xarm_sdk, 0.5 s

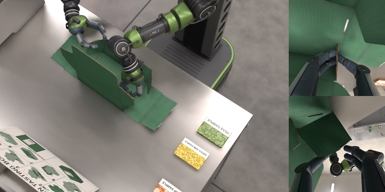R 509 -142 97, 5 99 -11, -100 6 6, 34, tips 0 -26 145, 12 25 147, -12 25 147. L 612 83 50, 30 5 -95, -9 100 2, 0, tips 0 7 143, 12 -7 146, -12 -6 144. Base. Camera 1179 577 1752, -32 -24 -92, -58 81 -1
right.set_servo_cartesian([509.4, -141.8, 97.5, 150.2, 82.5, -122.9])
right.set_gripper_position(232)
right.move_thumb(0.0, -26.4, 145.2)
right.move_index(11.5, 25.1, 146.6)
right.move_middle(-11.5, 25.1, 146.6)
left.set_servo_cartesian([612.4, 82.7, 49.7, 178.8, 17.8, -174.9])
left.set_gripper_position(0)
left.move_thumb(0.0, 7.3, 143.4)
left.move_index(11.5, -7.1, 146.4)
left.move_middle(-11.5, -5.6, 144.5)
base.move(0.0, 0.0, 0.0)

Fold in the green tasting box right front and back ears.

right.set_servo_cartesian([519.3, -137.2, 83.6, 142.7, 82.4, -129.9])
right.set_gripper_position(236)
right.move_thumb(0.0, -27.1, 145.5)
right.move_index(11.5, 25.4, 146.7)
right.move_middle(-11.5, 24.8, 146.5)
left.set_servo_cartesian([610.5, 83.5, 38.0, 178.8, 16.7, -175.1])
left.move_thumb(0.0, -14.6, 131.3)
left.move_index(11.5, 12.3, 136.6)
left.move_middle(-11.5, 10.7, 137.2)
